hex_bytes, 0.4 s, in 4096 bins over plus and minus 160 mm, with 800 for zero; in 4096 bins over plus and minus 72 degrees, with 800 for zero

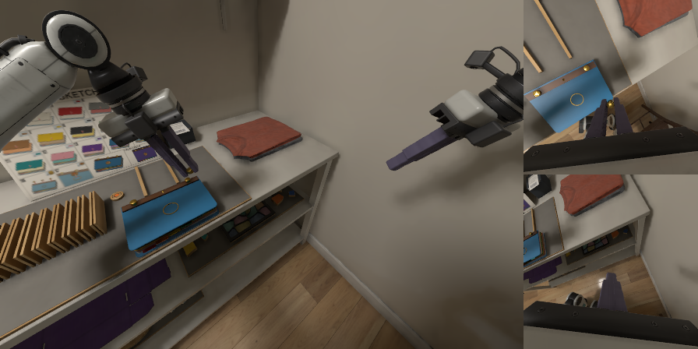R 314 251 327, -35 89 28, 94 31 17, 0. L -178 268 329, 29 95 10, 91 -30 30, 16. Base. Camera 437, 0 66 75, 100 0 0

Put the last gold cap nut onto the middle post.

800800800800800800FF9AA644F8E792084369DFFF800800800
